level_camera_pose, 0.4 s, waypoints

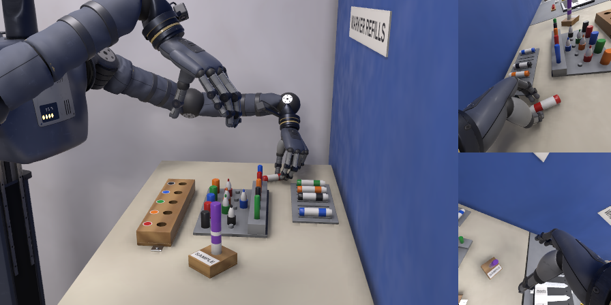R -44 194 820, 0 100 0, 92 0 -39, 96, tips 15 -12 123, 21 106 124, 4 106 125, -13 107 122, -28 104 102. L 151 495 1341, -27 96 -11, -36 1 93, 29, tips 15 -25 125, 24 -69 125, 7 -69 125, -9 -40 66, -21 -39 60. Base. Camera 517, 0 31 95, 100 1 0
R489548455500600500592500461096t500500500i500500500m500500500r500500500l500500500 L538624585473596489464501593029t500500500i500500500m500500500r500500500l500500500 B500500500

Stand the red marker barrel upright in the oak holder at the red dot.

L538624585472595489464500593030
